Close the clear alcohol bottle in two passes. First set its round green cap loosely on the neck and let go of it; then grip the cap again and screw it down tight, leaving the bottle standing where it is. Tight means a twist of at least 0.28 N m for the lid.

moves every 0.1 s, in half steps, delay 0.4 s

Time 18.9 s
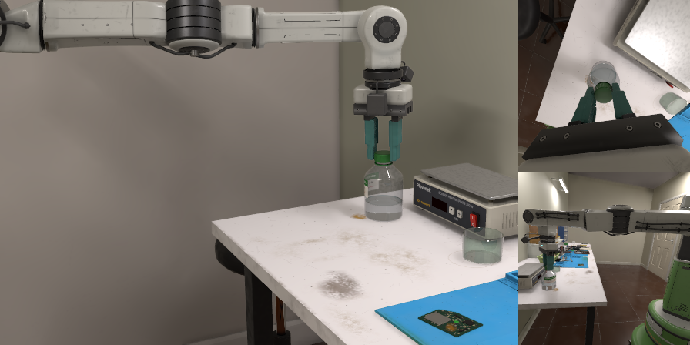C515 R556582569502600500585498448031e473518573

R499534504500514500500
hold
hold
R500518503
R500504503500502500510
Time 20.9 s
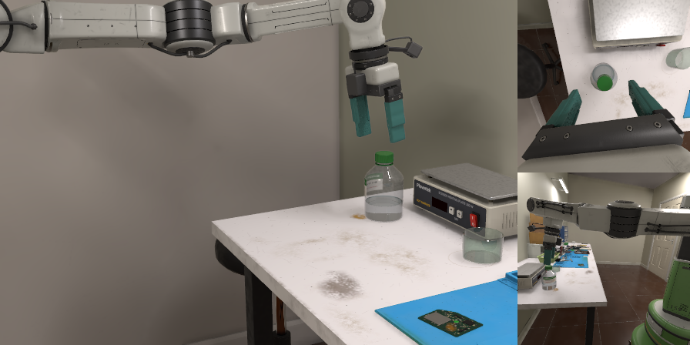C515 R554571569516599501549493413091e468521594

R497498497e497504503
R499498499500502500500
R500500500
R500500500500500500500
hold
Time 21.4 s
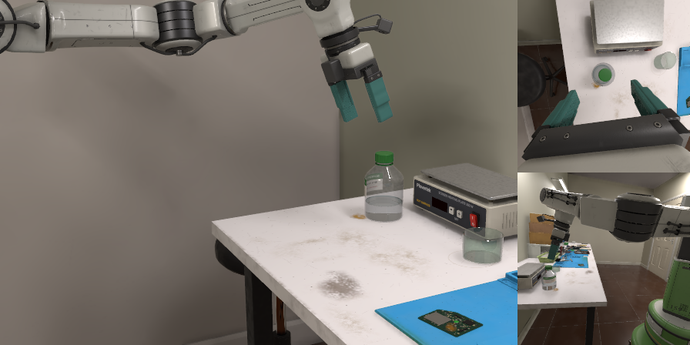C515 R549563569532595501547485413094e460522610

hold
hold
hold
hold
hold
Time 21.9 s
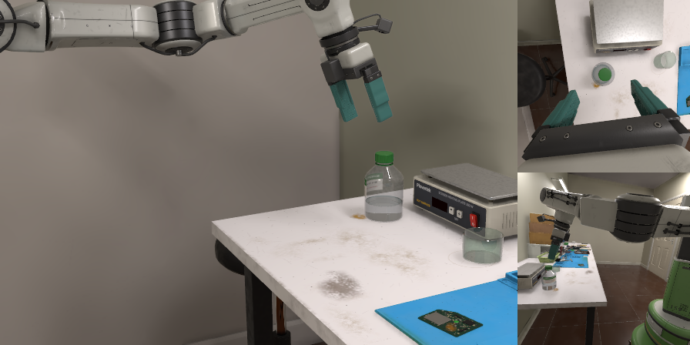C515 R549563569532595501547485413094e460522610

hold
hold
hold
hold
hold
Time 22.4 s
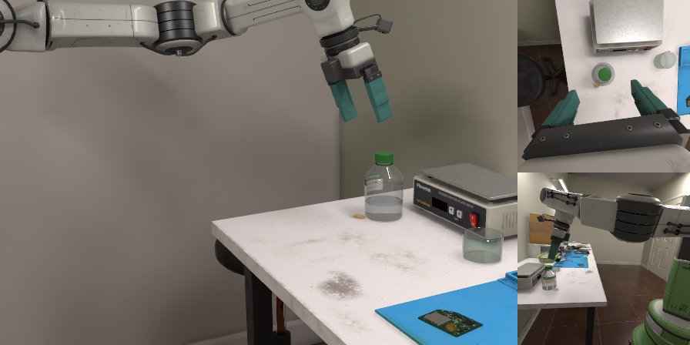C515 R549563568532595501547485413094e460522610

done
